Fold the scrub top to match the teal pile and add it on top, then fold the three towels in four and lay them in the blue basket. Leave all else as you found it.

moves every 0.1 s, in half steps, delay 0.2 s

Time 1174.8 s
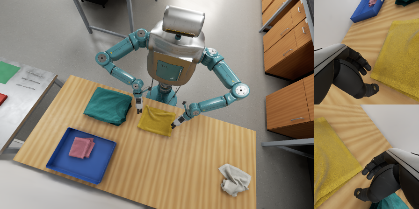C568 R482740332500600500499500400034t515522624i521572625m504572626e421678395 L553740302500600500577500564034t515478624i521429625m504429625e636661335

R534512501500470500500t500484500i500515500m500516500 L466512499500522500500t500516500i500484500m500484499
R536514502498466499500 L463514500500526500500m500489500
R534514501498466499500i500505500 L463514500499526502500
R534514501500466500500 L463512500499526502500
R537512500500466500500 L464514501500526500500e462510487
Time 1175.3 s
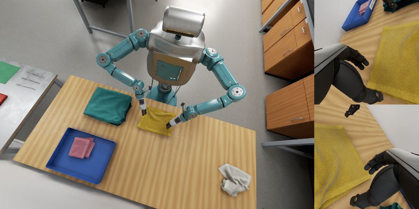C568 R489742332500600500523500403071t515504625i521590625m504591626e422679393 L546742302501600500587499549071t515496624i521409625m504410625e628660331

R537512500498466499500 L464512498500524500500e470518490
R536512499500466497500 L464514498502524501500e467520491
R536514499501466498500 L463514500499526502500
R536512499500466500500e517484473 L463512500499526502500
R536514502500466500500 L464514501500526500500
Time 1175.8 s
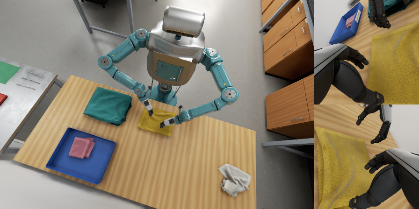C568 R499746332501600500553499415075t515502624i521592625m504592626e425678388 L536746302500600501596500528075t515498624i521408625m504408626e618663328

R536514502500464500500 L463514500500526500500
R536514502500464500500 L463514500499526502500
R537512500498466499500 L463512500499526502500
R537512500500466497500 L464512498499526502500
R536512499500466500500 L463514500500526500500
